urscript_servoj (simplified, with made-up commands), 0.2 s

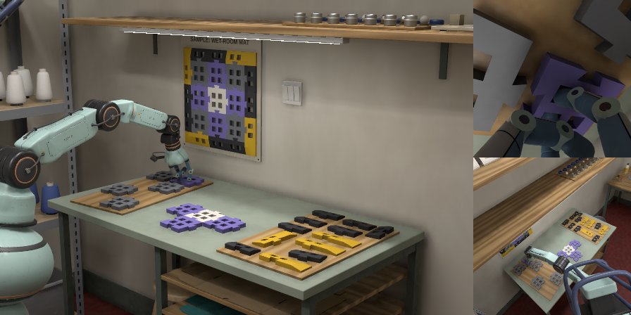R joints -7 57 43 -2 52 2, 733 95 25, 31 3 -95, 95 10 31, 21, tips 0 28 102, 10 5 146, -15 6 149. Torso joints 195. Base. Camera -1074 -1887 749, 71 66 -23, 68 -73 0
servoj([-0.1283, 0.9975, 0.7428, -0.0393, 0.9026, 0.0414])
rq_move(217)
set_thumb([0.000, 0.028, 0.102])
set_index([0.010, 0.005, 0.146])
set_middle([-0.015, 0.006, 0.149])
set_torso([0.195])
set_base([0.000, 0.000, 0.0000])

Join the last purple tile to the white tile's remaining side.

servoj([-0.1277, 1.0006, 0.7388, -0.0367, 0.9043, 0.0396])
rq_move(244)
set_index([-0.001, 0.006, 0.140])
set_middle([-0.010, 0.005, 0.147])
